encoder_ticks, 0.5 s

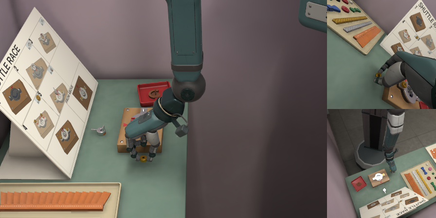R joints -34 91 91 -39 0, 447 284 34, 0 0 -100, 83 56 0, 5, tips 15 32 125, 16 61 126, 6 44 64. Torso joints 937. Base. Camera -212 913 861, 54 -59 -60, -75 -65 -4
1656,3081,3081,1606,2050,5,15,32,125,16,61,126,6,44,64,937,0,0,2048

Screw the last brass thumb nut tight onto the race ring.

1667,2980,3186,1603,2049,0,16,43,121,17,49,122,6,44,64,937,0,0,2048
